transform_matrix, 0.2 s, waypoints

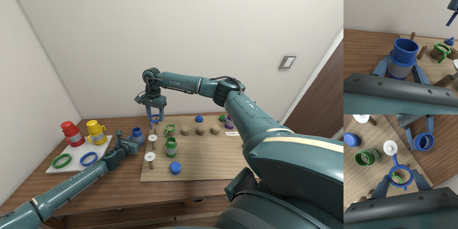R 547 -257 992, 0 1 -100, 86 51 0, 61. L 596 -159 866, 63 -72 -30, -76 -66 -1, 57. Base. Head -35 34. Camera 102 -51 1334, 68 -47 -56, -57 -82 0
right matrix: -0.513 0.859 -0.002 0.547 0.859 0.513 0.008 -0.257 0.008 0.003 -1.000 0.992; gripper: 0.061
left matrix: 0.190 -0.755 0.627 0.596 -0.235 -0.655 -0.718 -0.159 0.953 -0.011 -0.302 0.866; gripper: 0.057
base: 0.000 0.000 0.000
head: -0.607 0.592

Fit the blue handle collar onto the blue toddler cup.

right matrix: -0.530 0.848 -0.002 0.570 0.848 0.530 0.008 -0.209 0.008 0.003 -1.000 0.986; gripper: 0.051
left matrix: 0.190 -0.755 0.627 0.595 -0.235 -0.655 -0.718 -0.159 0.953 -0.011 -0.302 0.866; gripper: 0.047
head: -0.606 0.592
